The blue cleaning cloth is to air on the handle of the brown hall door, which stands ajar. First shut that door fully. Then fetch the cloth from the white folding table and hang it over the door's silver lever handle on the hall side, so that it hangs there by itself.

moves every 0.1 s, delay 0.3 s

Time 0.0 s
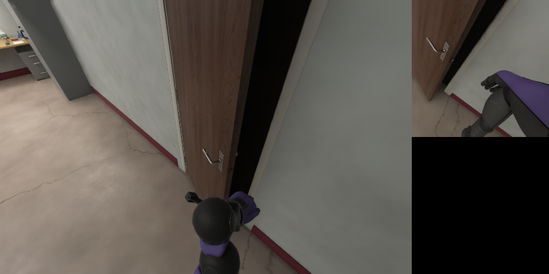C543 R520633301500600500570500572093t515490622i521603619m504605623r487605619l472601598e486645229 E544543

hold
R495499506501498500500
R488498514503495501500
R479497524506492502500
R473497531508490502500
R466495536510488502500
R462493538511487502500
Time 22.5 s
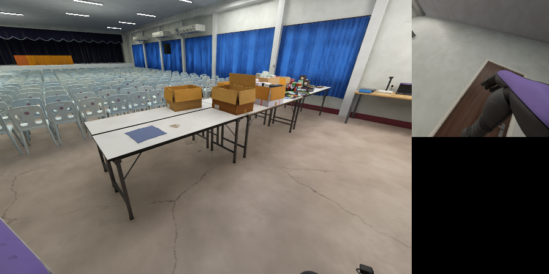C525 R640624283587541472539409487093t515490622i521604619m504605623r488605619l472602598e507643278 E618525

B444525519
B448524518
B451524517
B455523515
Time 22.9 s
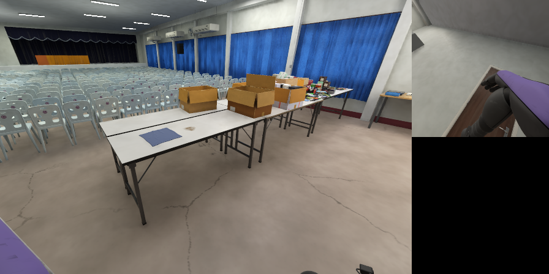C525 R640624283587541472539409487093t515490622i521604619m504605623r488605619l472602598e508643278 E618525

B459521514
B463519513
B467518512
B471516510
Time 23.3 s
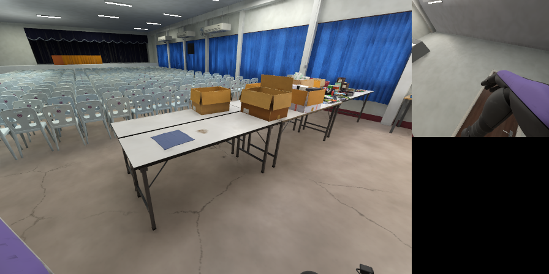C525 R640623283587541472539409487093t515490622i521604619m504605623r488605619l472602598e510643275 E618525

B476514509
B480511507
B484509506
B489507504
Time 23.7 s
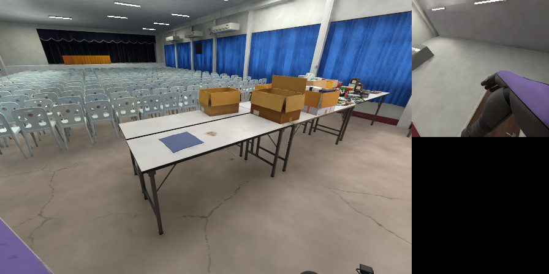C525 R640624283587541472539409487093t515490622i521604619m504605623r488605619l472602598e509643276 E618525

B493505503
hold
B497501501
B495503502
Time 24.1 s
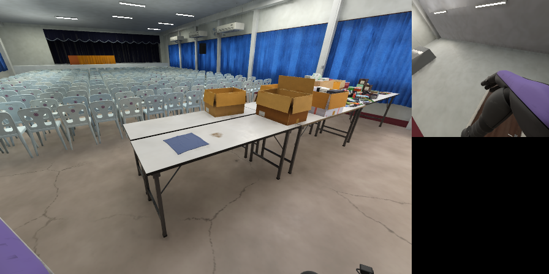C525 R640624283586541472539409487093t515490622i521604619m504605623r488605619l472602598e510643275 E618525

B490506504
B485509505
B480512507
B476515508
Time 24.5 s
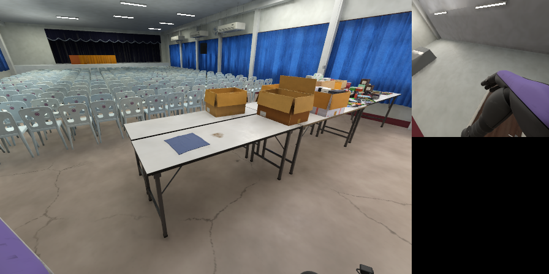C525 R640624283587541472539409488093t515490622i521604619m504605623r488605619l472602598e509643275 E618525

B472517510
B469520512
B465522513
B461525514
